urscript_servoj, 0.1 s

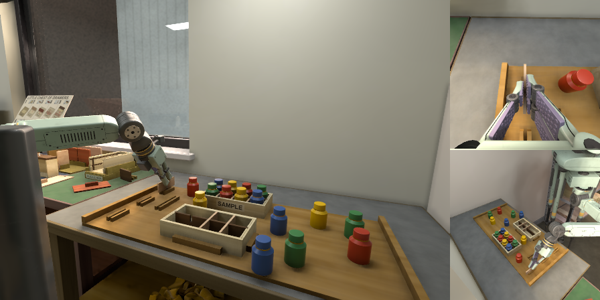R joints -18 95 84 103 107 64 -40, 742 -392 64, 40 -47 -79, -76 -65 0, 4. Torso joints 549. Base. Camera -75 -218 310, 88 -44 -17, -45 -89 2
servoj([-0.3172, 1.6595, 1.4659, 1.7912, 1.8694, 1.1164, -0.7015])
rq_move(246)
set_torso([0.549])
set_base([0.000, 0.000, 0.0000])

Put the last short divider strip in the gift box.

servoj([-0.3193, 1.6875, 1.4371, 1.8113, 1.8430, 1.1436, -0.7146])
rq_move(255)
set_base([0.000, 0.000, 0.0001])
